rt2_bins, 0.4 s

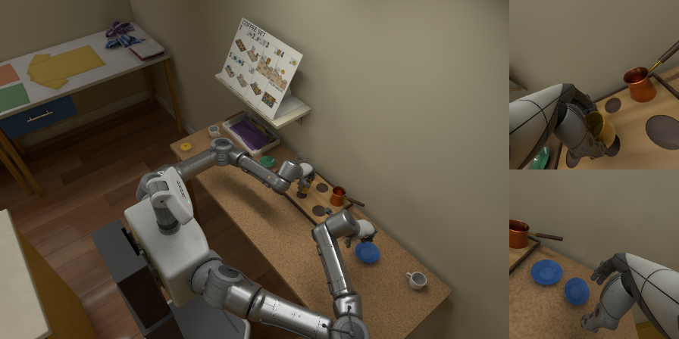R 625 -334 162, 5 -1 -100, 96 -26 5, 69, tips 12 8 134, 26 93 136, 7 93 135, -11 43 71. L 706 28 94, 9 3 -100, -97 -24 -10, 49, tips 12 -13 134, 26 -77 136, 7 -79 135, -11 -46 60. Base. Camera -116 -690 1360, 40 54 -74, 79 -61 -1

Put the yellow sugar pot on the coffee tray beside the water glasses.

0 128 128 128 128 128 128 85 128 128 128 128 128 128 128 128 128 128 128 128 186 115 120 128 127 165 170 128 128 128 128 128 128 128 128 128 128 128 128 128 128 128
